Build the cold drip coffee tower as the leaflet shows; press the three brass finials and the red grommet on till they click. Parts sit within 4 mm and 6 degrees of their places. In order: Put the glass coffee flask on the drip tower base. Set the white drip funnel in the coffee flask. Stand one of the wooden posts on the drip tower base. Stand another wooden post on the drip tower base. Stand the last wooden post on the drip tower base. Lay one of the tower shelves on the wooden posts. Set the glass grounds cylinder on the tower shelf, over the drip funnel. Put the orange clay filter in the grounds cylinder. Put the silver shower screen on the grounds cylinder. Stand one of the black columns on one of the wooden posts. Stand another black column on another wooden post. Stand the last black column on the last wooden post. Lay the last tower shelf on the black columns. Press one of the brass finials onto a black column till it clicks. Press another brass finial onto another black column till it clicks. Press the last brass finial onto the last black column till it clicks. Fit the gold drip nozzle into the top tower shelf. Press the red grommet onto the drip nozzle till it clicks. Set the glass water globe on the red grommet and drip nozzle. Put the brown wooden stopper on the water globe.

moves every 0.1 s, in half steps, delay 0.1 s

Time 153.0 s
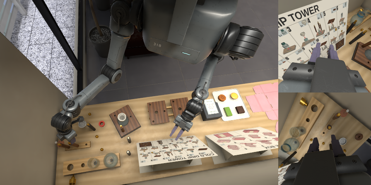C564 R401732286485597479419501559040e459690372 L550735291454559433420505560027e613685408

R478550495
R496532499
hold
hold
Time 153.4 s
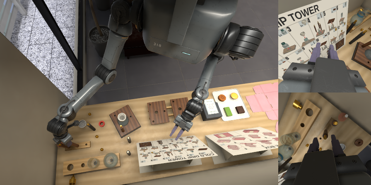C564 R394742284485597479419500559040e454687369 L550736291454559434420505560027e613685408

hold
R498520499
R496540499
R496552499
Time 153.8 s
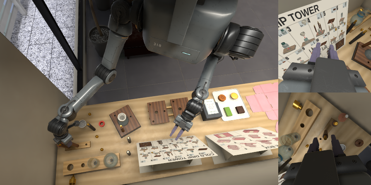C564 R394744284485597479419500559040e454687370 L550736291454559434420505560027e613685408

R498560499
R502564501
R502560501
R500550500
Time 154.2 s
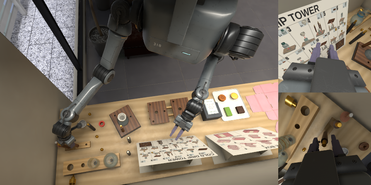C564 R394757284485597480419500559040e452685368 L550736291454559433420505560027e613685408

R500536500
R500520500
R500506500
hold
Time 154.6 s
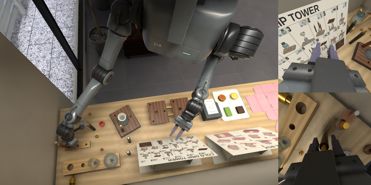C564 R394765284485597479419500559040e450683366 L550736291454559433420505560027e613685408

R500500500500500500470
R500500500
hold
hold
hold
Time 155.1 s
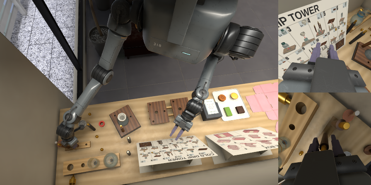C564 R394765284485597479419500559039e450683366 L550736291454559434420505560027e613685408

hold
hold
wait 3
R500476500
R500450500
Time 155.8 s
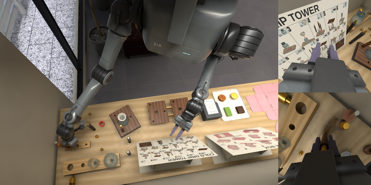C564 R394765284485597479419500559024e450683366 L550736291454559434420505560027e613685408

R504432501
R511424505
R529416515
R546416527500500500500
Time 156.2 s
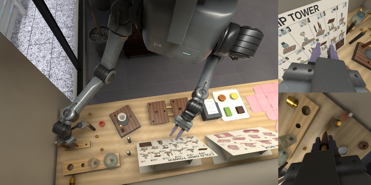C564 R395751284485597479419500559024e453687370 L550736291454559434420505560027e613685408

R562428536495500503500
R575444542492500506500
R586460547489500507500
R589470550490500505500
